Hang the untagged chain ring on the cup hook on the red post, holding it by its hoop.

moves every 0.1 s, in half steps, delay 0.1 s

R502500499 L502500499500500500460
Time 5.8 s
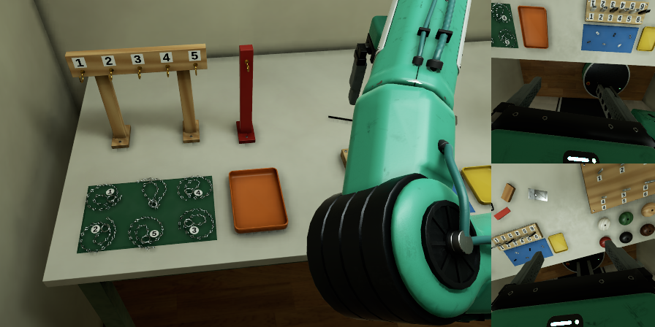C549 R675615433500600500600500498111e757574393 L557606371500600499600500497110e527570286

L486510501500500500460
L459522507501500502460
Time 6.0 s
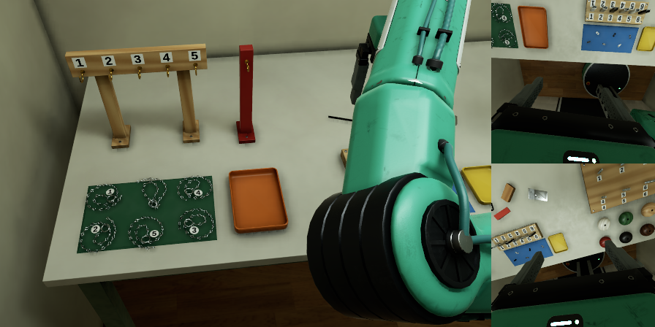C549 R675615433500600500600500498111e757574393 L556606371500600499600500498083e527571286

R500502497 L429538514501500502461
L407550521
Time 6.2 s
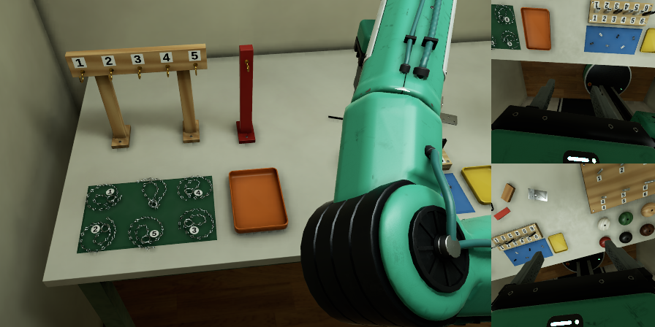C549 R675615433500600500600500498111e757574393 L550610373499600500600501497044e525574286

L396556524500500503500
L394560524e488524507
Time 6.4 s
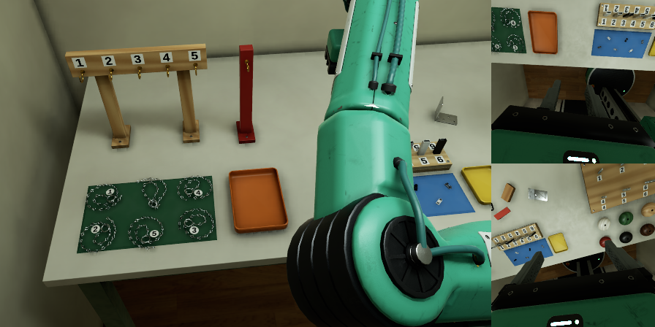C549 R675615433500600500600500498111e757574393 L541614375500600500600500497044e524577286

L395560523
L392560522501498504500
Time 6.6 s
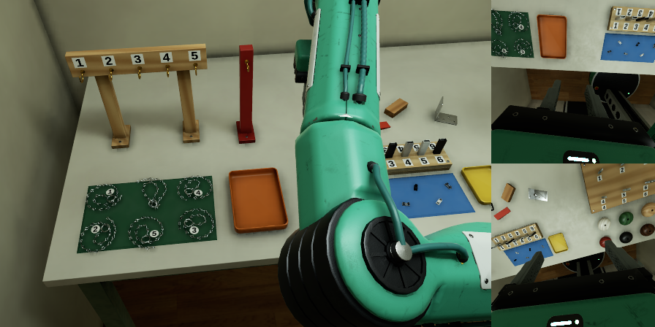C549 R675615433500600500600500498111e757574393 L528622379499600499600501497044e522581287

L392560522
L394560524501500504500
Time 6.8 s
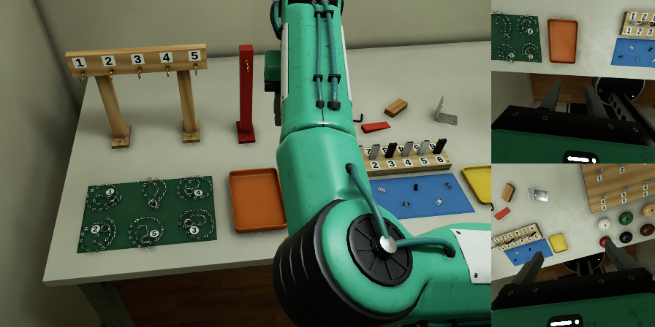C549 R675615433500600500600500498111e757574393 L517628381498600499600502498044e520584289

L394562524
L396564524501500504500
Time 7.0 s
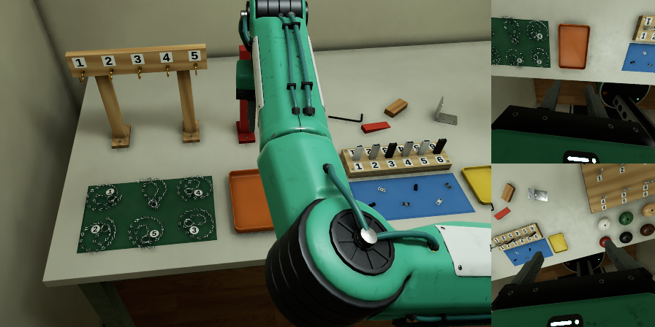C549 R675615433500600500600500498111e757574393 L506634384498600499600502498044e519587292

L395566523
L395566523501500504500
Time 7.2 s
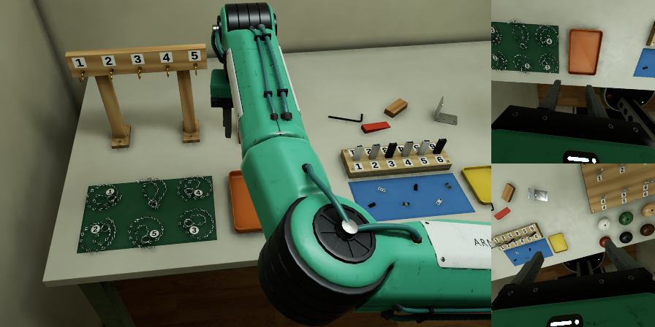C549 R675615433500600500600500498111e757574393 L495641387497600500600503498044e517591296

L398568523
L399570525501500504500
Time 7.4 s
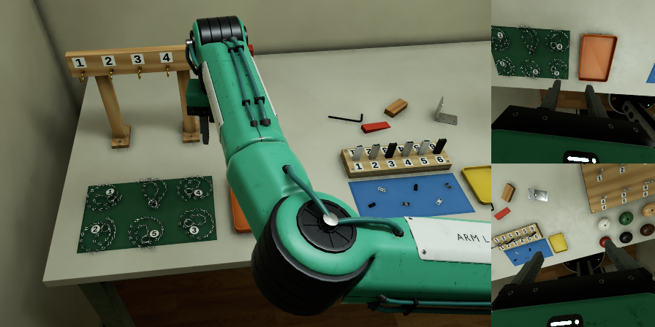C549 R675615433500600500600500498111e757574393 L484648389497600500600503498044e515597301

L402570522
L402572522501500504500
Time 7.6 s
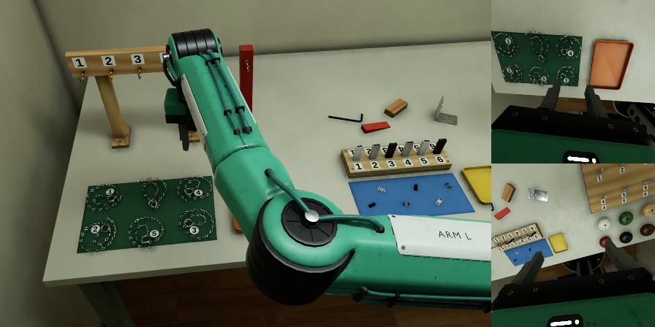C549 R675615433500600500600500498111e757574393 L476653391496600500600504497044e514601304

L404578521
L407586518501498504500
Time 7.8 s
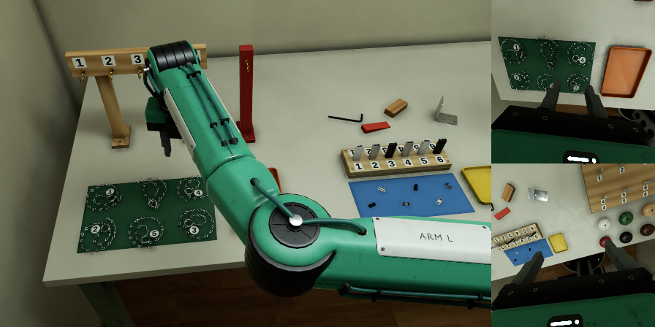C549 R675615433500600500600500498111e757574393 L466661394495600500600505497044e513611311

L415594519
L424598517
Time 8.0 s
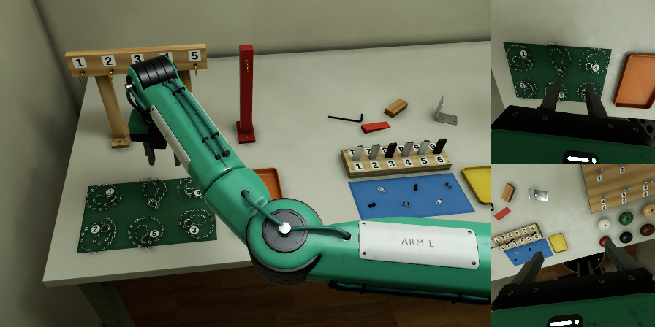C549 R675615433500600500600500498111e757574393 L454672396495600501600505498044e515629324

L446590513
L469574507499500506500
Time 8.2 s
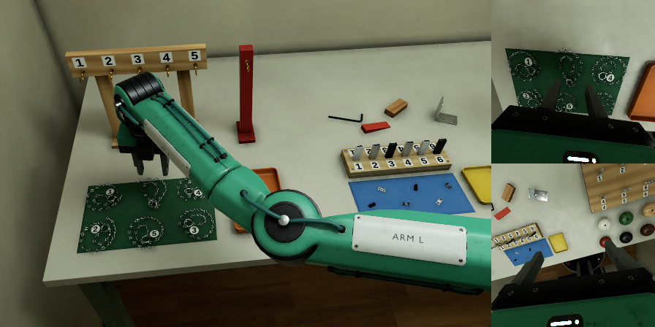C549 R675615433500600500600500498111e757574393 L448682398495600501600505498044e518634334

L486546501
L494522499
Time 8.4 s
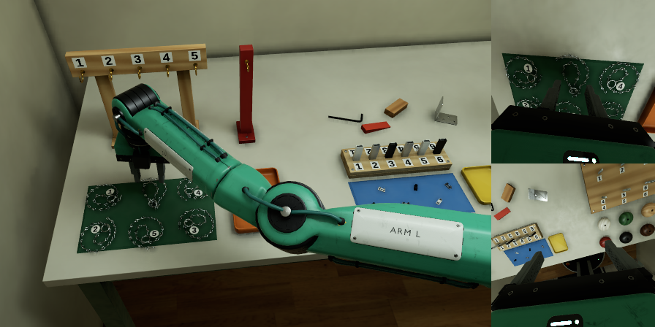C549 R675615433500600500600500498111e757574393 L446688399494600500600506498044e520635337

hold
hold
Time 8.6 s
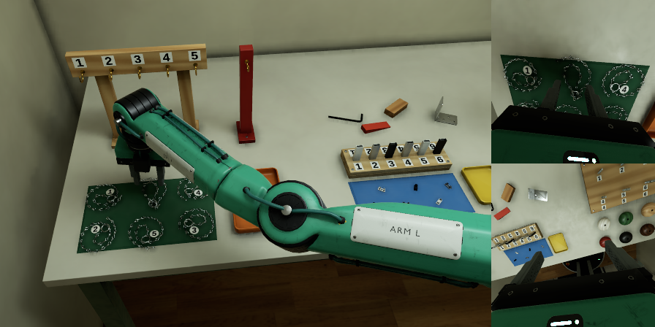C549 R675615433500600500600500498111e757574393 L446688399493600500600507498044e520636337

hold
L500498497500500500500
L500504497
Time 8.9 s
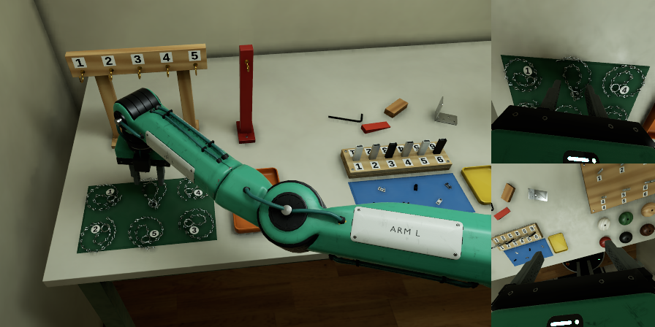C549 R675615433500600500600500498111e757574393 L446688399493600500600507498044e520635338

L498522501
L494538505
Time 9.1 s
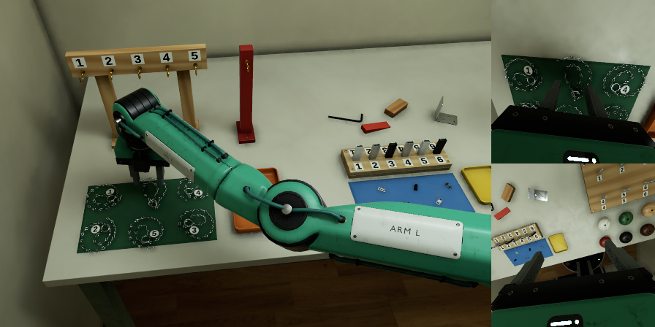C549 R675615433500600500600500498111e757574393 L445689399493600500600507498044e520636339

L495536504
L500526500
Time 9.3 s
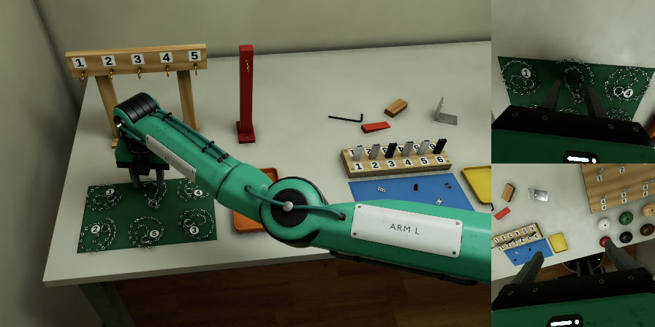C549 R675615433500600500600500498111e757574393 L445692399493600500600507498044e521636341

L502518496
L502512496
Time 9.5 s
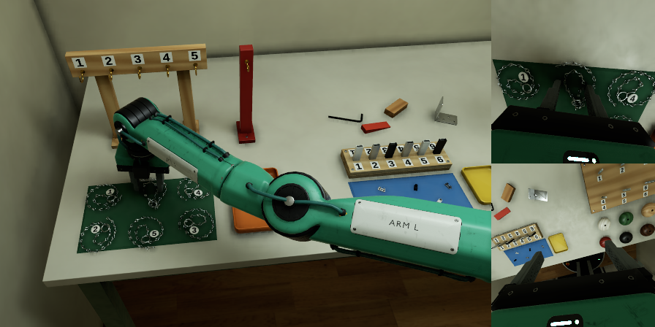C549 R675615433500600500600500498111e757574393 L444695400493600500600507498044e522637343

L501506489500496500500
L502502480500490497504
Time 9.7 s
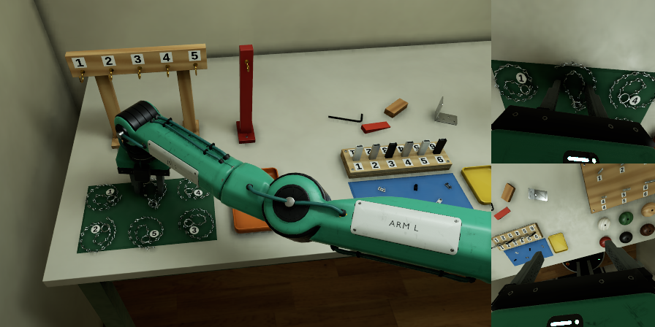C549 R675615433500600500600500498111e757574393 L444697399493600500600507498044e522638342

L504500473500478497500
L507500477502466496504
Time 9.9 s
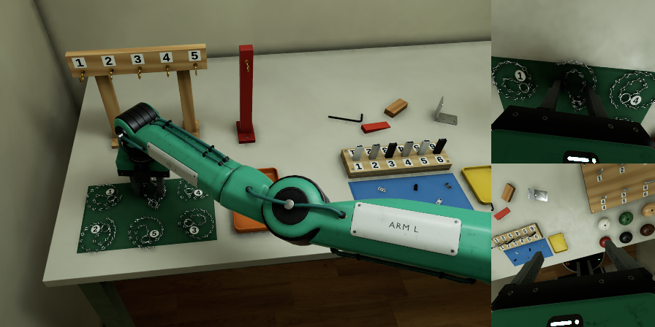C549 R675615433500600500600500498111e757574393 L444697398494600500600506501047e522638341

L509500480501462494500
L509500480501462494500
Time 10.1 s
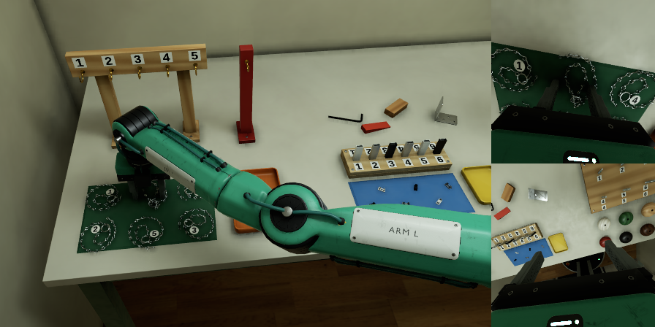C549 R675615433500600500600500498111e757574393 L445697395496600500599504517051e520638337

L512500480502462496500
L509500480502462496500
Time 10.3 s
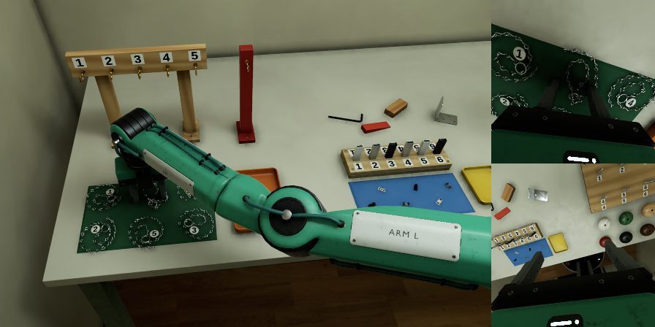C549 R675615433500600500600500498111e757574393 L446697393498600499595503530051e519639334

L509500482502466496500
L507500487500472497500
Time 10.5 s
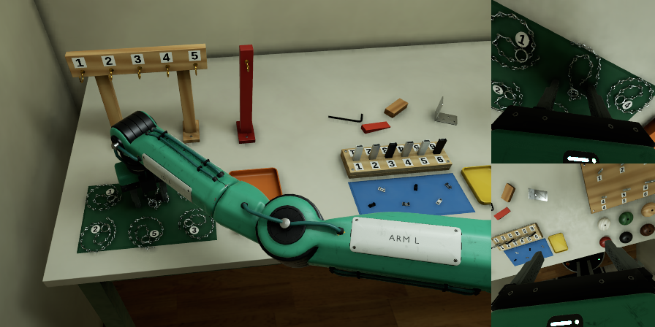C549 R675615433500600500600500498111e757574393 L446697391499600500590501543051e519639332

L505500491502484499500
hold
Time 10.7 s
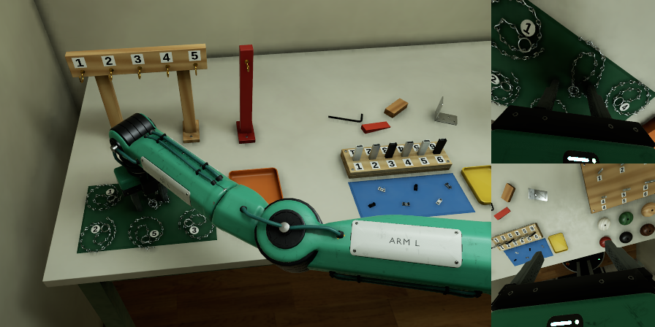C549 R675615433500600500600500498111e757574393 L447698390500600500586500551051e518639330

L503498497500500500500
hold
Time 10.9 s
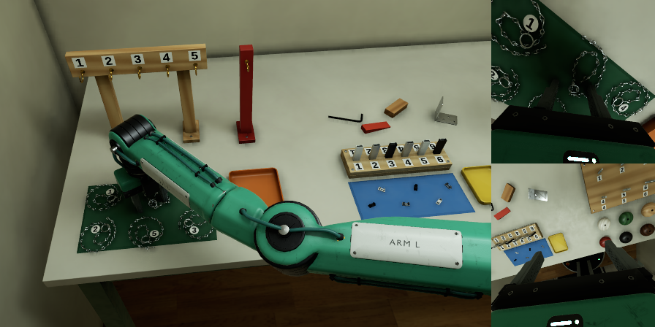C549 R675615433500600500600500498111e757574393 L447698390500600500586500551051e518639330

hold
hold
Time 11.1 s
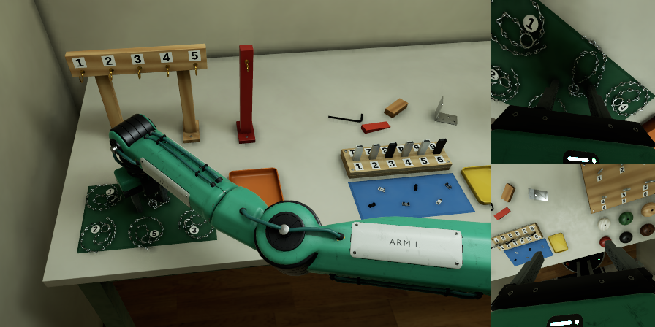C549 R675615433500600500600500498111e757574393 L447697390500600500586500551051e518639330

hold
L502500496
L503500495
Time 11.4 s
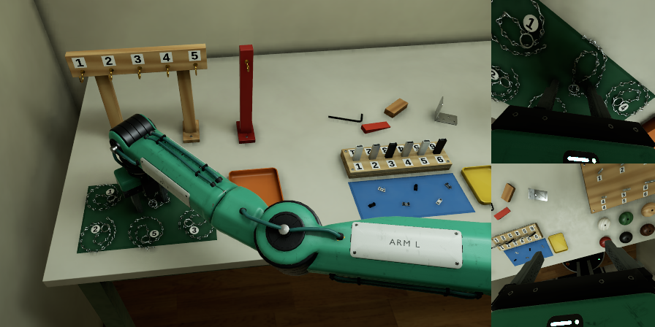C549 R675615433500600500600500498111e757574393 L447697390500600500586500551051e518639330

hold
hold
